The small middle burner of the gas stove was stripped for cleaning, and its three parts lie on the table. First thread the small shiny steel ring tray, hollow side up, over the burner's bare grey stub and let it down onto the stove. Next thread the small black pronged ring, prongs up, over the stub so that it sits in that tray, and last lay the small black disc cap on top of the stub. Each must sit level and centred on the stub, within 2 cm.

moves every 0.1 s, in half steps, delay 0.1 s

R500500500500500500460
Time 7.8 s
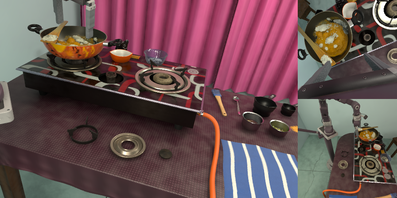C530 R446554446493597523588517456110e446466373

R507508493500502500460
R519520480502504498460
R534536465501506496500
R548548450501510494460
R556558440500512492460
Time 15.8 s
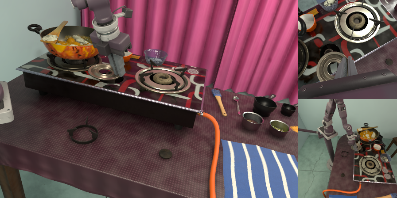C530 R487582434523592531585496448007e438468397

R515508570501500496500
R512514553
R508524529
R505532515
R501536504
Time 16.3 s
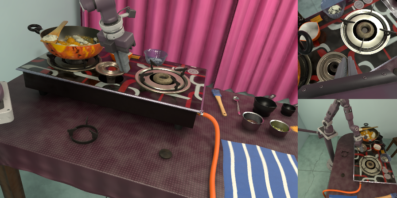C530 R489586447525592531585495448007e441473406

R502534502
R500532500
R500530500
R500520500
hold
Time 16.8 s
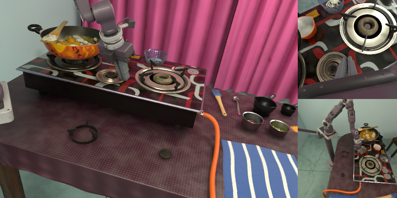C530 R490594448525592531585495448007e439480417

hold
R500500500500500500505
hold
hold
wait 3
R500480500
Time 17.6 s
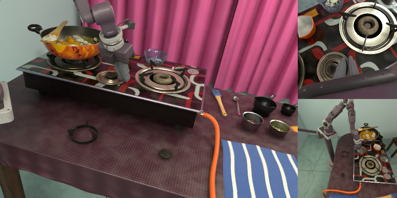C530 R490594448525592531585495448012e439481418

R498460498500500500540
R494444489500504500540
R488446478500512500533
R484462470500522502500
R481482467500532502500
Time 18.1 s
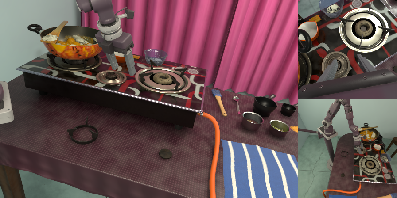C530 R488584445527592530582494444066e437473409

R479496463501538504500
R476500458500540502500
R475500454500540502500
R473502452498540502500
R473502452499540504500
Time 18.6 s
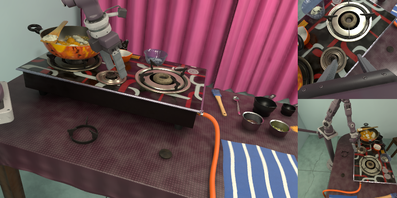C530 R483583436533592522561497421066e426470410

R473504452499540504500
R475506456500540502500
R476510458500540502500
R478514461500540502500
R479516463499540504500
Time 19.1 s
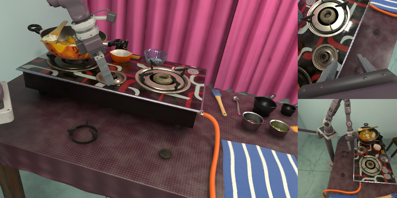C530 R477584425536593511532499405066e417470413

R479520465499540504500
R479522467501540504500
R481526467500540502500
R482530469500540502500
R483532473501540504500
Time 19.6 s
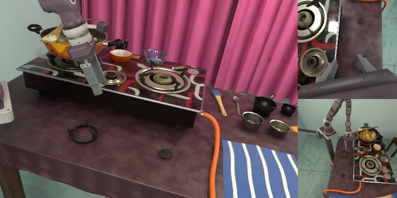C530 R472589417536593500499500400066e414474418

R483534475501540504500
R485534474501540504500
R485532476501540504500
R486528478501540504500
R486528480501538504500
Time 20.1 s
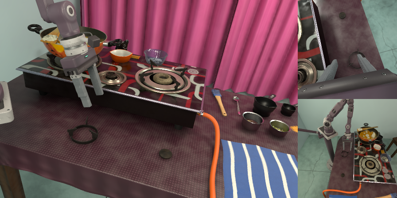C530 R468597411531594490466501406066e416480425

R482536471498534502500
R477546464500530502500
R477544464500522502500e532536527
R481534473500516502500
R489518486500508502500
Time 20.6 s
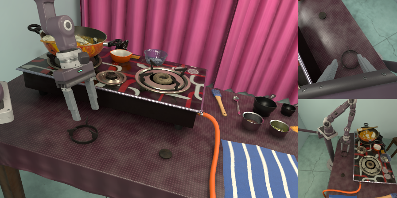C530 R464606404527595483444501417066e421488432

hold
hold
hold
R511510494500500500460
R522522486500500500460
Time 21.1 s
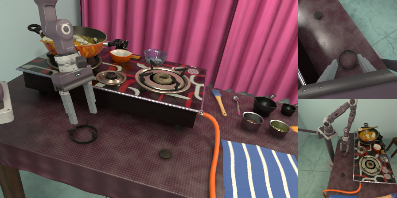C530 R463608402526595482442500418066e423490433

R531532480500498500460
R533536479500498500460
R529536480500498500479
R524536485
R516532489
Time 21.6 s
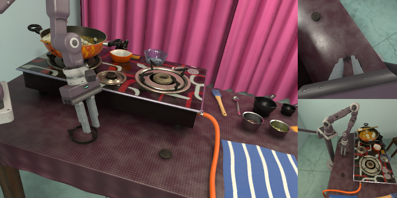C530 R470616398526595482443500418019e434497435

R513528491
R507516495
hold
R500500500
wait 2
R500500500500500500482
hold
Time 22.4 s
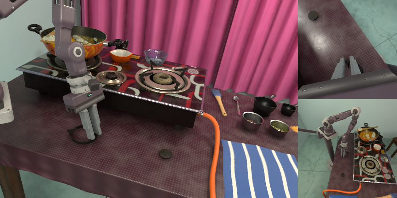C530 R472620396526595483443500418018e440504436

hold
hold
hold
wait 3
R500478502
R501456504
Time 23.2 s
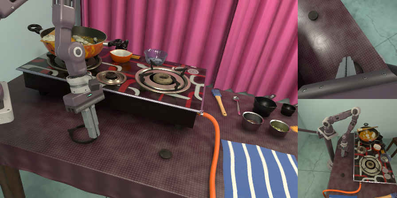C530 R472620396526595483443500418002e440504436

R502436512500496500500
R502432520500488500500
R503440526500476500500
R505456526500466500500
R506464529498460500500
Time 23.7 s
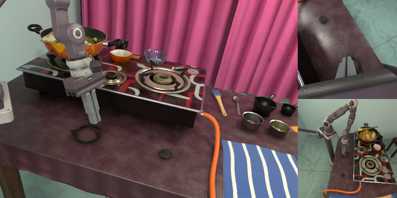C530 R472607400527595485449500414000e432489430

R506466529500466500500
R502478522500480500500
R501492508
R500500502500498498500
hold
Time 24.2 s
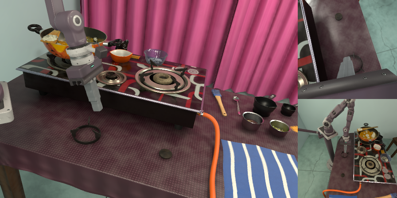C530 R473601405529595490469500405000e427483425

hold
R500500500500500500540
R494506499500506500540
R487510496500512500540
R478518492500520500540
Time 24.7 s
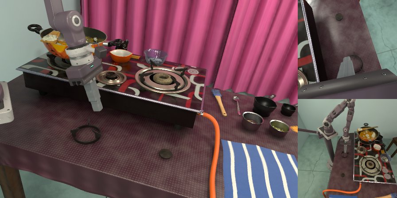C530 R473601405530595490469500405000e426483426

R474522491500526500540
R472524491500528502526
R472522493500526502500
R478518494500520502500
R485514495500516500500
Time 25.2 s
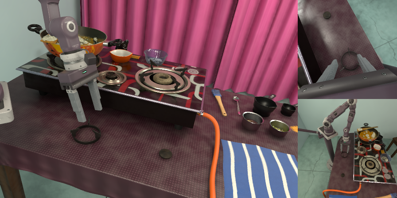C530 R467606403527595485451500413066e425488431

R491508498
hold
hold
hold
R511510494500500500460
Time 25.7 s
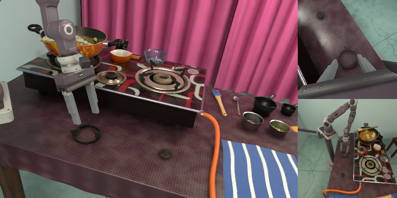C530 R465608402526595483445500417066e424490433

R524520487500498500460
R533532479500498500460
R535536479500498500465
R529536482
R524534485
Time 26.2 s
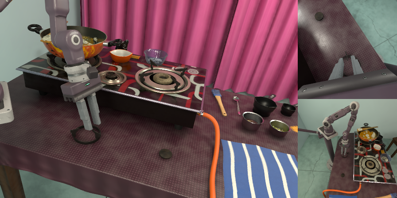C530 R471614399526595483446500416026e433496434

R518532488
R513528491
R507518495
hold
hold
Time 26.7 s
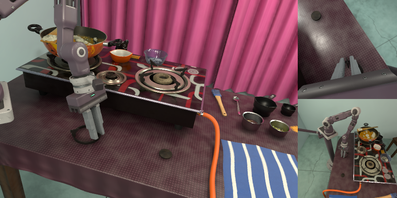C530 R474620397526595483446500416018e440504436

hold
R500500502500500500482
hold
R500500500
hold
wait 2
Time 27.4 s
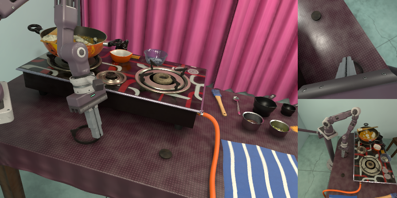C530 R474620397526595483446500416003e441504436

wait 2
R500478502
R501456504500498500500
R500434510500496500500
R501428516500490500500
R502436520500480500500
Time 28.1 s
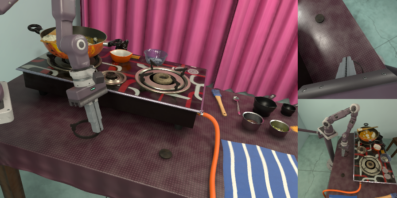C530 R474613397526595484447500415002e437496433

R504450522500468500500
R503456526500462500500
R504452532500458500500
R504448534500460500500
R505446536500460500500
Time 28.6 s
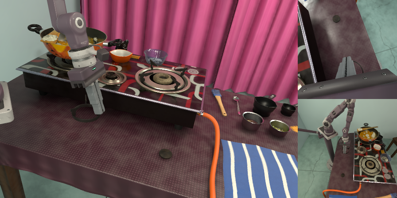C530 R475600403529595490469500405002e429482424

R503448538502460500500
R504452540502460500500
R504458540500460500500
R504462540500460500500
R502468542500460500500
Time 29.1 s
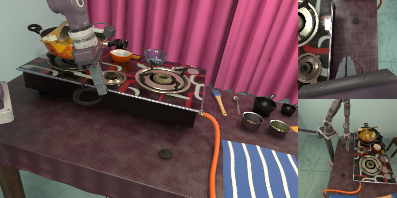C530 R476588412531595500502500400002e423471412

R502472544502460500500
R502476544502460500500
R502478544502458500500
R502482544502458500500
R501486547500460500500
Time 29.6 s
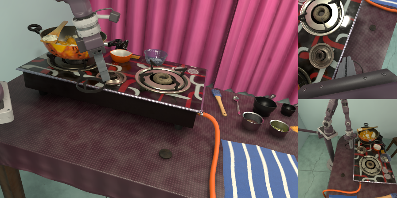C530 R476582422529595510535500406002e424466403

R501490547500460500500
R501492549502460502500
R501496549502460502500
R501498549502460502500
R499500549502460500500
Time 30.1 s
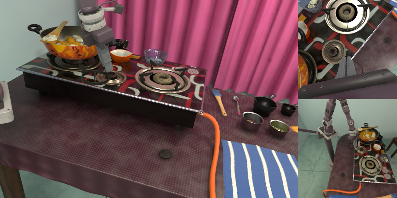C530 R477579434524595519564500423002e431465397

R501500549502460500500
R500500545500464500500
R499500539500468500500
R500502531500474502500
R500502522502482502500e520508498
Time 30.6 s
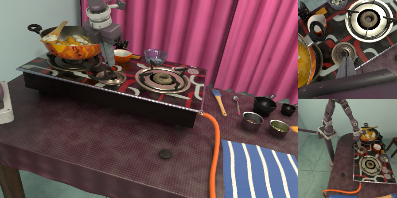C530 R477579445517595526584499446002e441468394

hold
R499498504502496500500
hold
hold
R500500500
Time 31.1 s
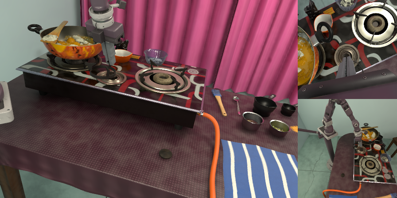C530 R477579447514595528589500454002e444469394

R504502509
R512504528498500500500
R521506547
R528508562
R525514558
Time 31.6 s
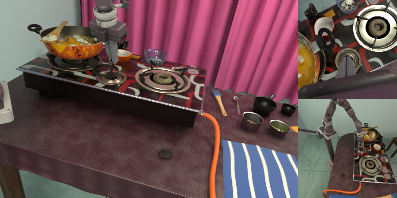C530 R479580453514595527589500454002e446472396

R518524543
R511532524
R506538509
R500536502
R500532498
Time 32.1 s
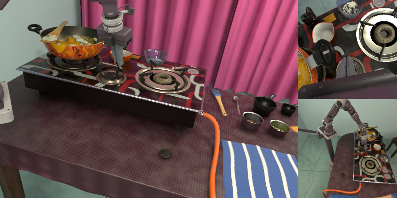C530 R483587461514595527589500454002e451478404

R500522500
R500512500
hold
hold
R500500500500500500500
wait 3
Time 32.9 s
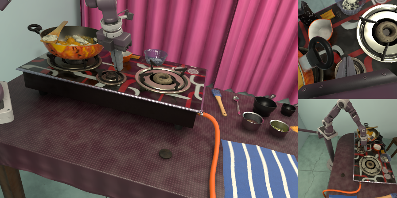C530 R483591461515595527589499454002e451480407

R500500500500500500514
hold
hold
hold
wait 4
R497482493502500500500
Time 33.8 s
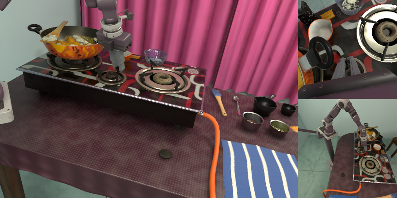C530 R483591461515595527589499454016e451480407

R493462483502500500540
R496442468502502500540
R505438452500504500540
R527454430500508500540
R548478411500512500537
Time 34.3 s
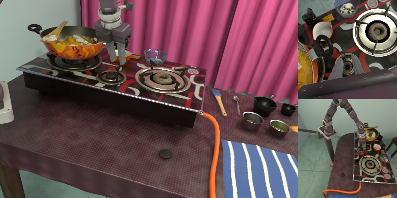C530 R483580454516595528588499452040e449474399

R564496400502516500500e525492430
R568500399502518500500e530498425
R568502397502518500500e530502425
R568506399500518498500e529506429
R566518400500518498500e528510444
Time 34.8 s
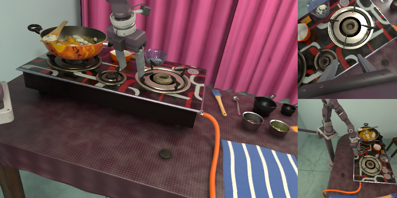C530 R497579431519594527581500441066e454472381

R565532404502520498500e528516456
R560550409502520498500e533522479
R557566416502520498500
R549580426502520498500
R546588432502520498500
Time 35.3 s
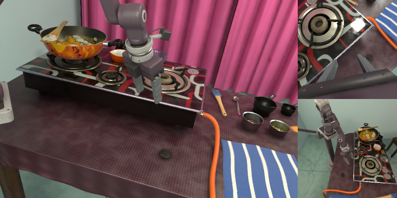C530 R512590409524594525571501429066e462476372

R546590434501522496500
R546586434501522496500
R546578434499518496500
R543564439499512496500
R535548449
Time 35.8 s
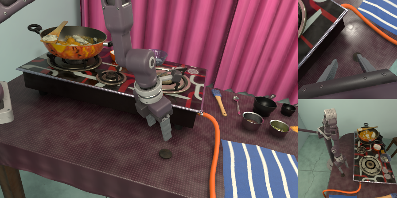C530 R522610394529593523559501419066e474490382

R525530463498504498500
R515514481
hold
R502500500
hold
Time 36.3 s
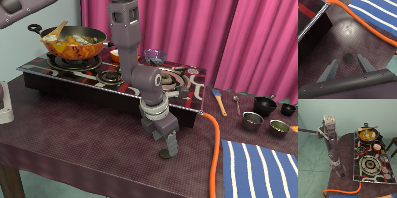C530 R527616387530593521557500418066e479497379

hold
R507514505
R514528508500500500490
R514536510
R512532508
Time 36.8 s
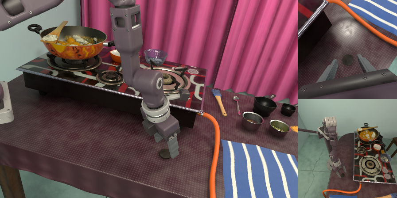C530 R528619388530593521557500418066e480500380

R509528506
R507522503
R504514501
hold
hold
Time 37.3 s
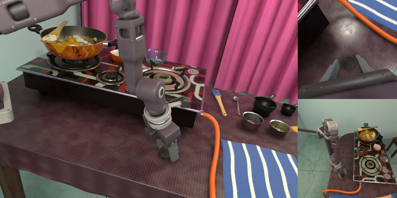C530 R530625389530593521557500418056e483506383

hold
R498500500500500500472
hold
hold
hold
hold
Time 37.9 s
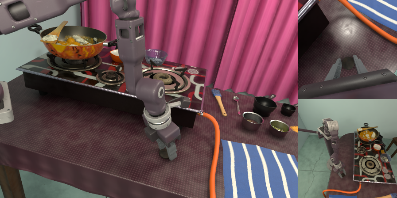C530 R530625389530593521557500418040e483506383

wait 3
R500480502
R497458505
R487432515500496500500
R472422526500492500500
R455418541498486502500
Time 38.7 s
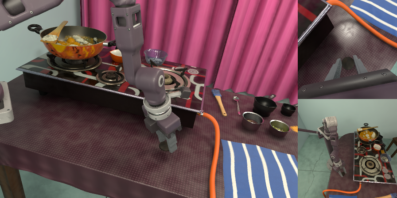C530 R529616391531593521558500418040e480500382

R439422554498482502500
R432426562497480505500
R427428565497478505500
R427430567497478505500
R423434568499476504500
